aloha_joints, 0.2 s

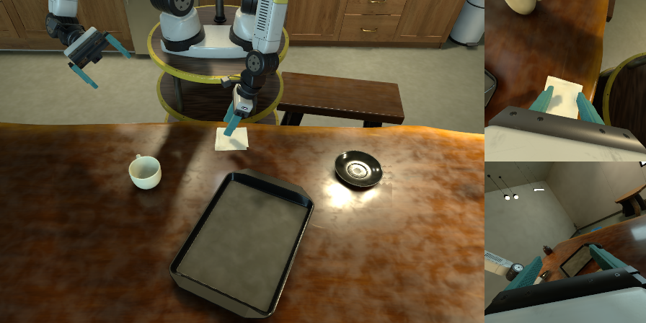R joints 41 22 -6 129 86 83 46, 536 -263 317, 72 69 -7, 62 -68 -38, 110. L joints -1 33 -2 129 44 22 51, 478 52 61, 3 -39 -92, -100 -5 -1, 55. Camera 1364 93 874, -67 1 -75, 0 100 1
[-0.025, 0.578, -0.034, 2.257, 0.768, 0.378, 0.884, 0.50, 0.721, 0.378, -0.106, 2.245, 1.496, 1.450, 0.797, 1.00]

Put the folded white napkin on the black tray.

[-0.021, 0.634, -0.025, 2.244, 0.765, 0.337, 0.864, 0.50, 0.722, 0.378, -0.106, 2.244, 1.495, 1.452, 0.797, 1.00]
